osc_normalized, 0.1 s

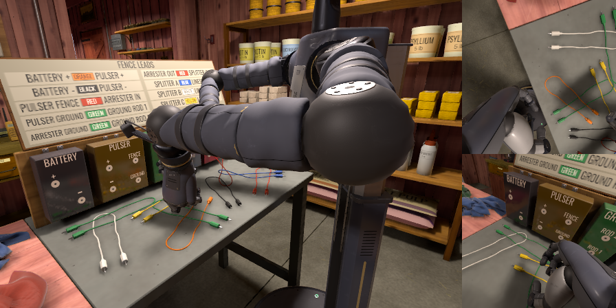R 509 -12 136, 20 37 -91, 88 -48 0, 17, tips 17 25 107, 17 70 107, 6 43 74, -10 40 66, -22 39 60. L 407 192 194, -26 -84 -48, -28 -41 87, 16, tips 17 -25 106, 17 -69 108, 6 -43 74, -10 -40 66, -21 -39 59. Base. Camera 301 766 471, 1 -95 -31, -100 0 -2

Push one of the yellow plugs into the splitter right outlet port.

[0.108, -0.006, -0.056, 0.000, 0.000, 0.000, 0.65, 0.000, 0.000, 0.000, 0.000, 0.000, 0.000, 0.000, 0.000, 0.000, 0.000, 0.000, 0.000, 0.000, 0.000, 0.000, 0.000, 0.000, 0.000, 0.000, 0.000, 0.000, 0.66, 0.000, 0.000, 0.000, 0.000, 0.000, 0.000, 0.000, 0.000, 0.000, 0.000, 0.000, 0.000, 0.000, 0.000, 0.000, 0.000, 0.000, 0.000]
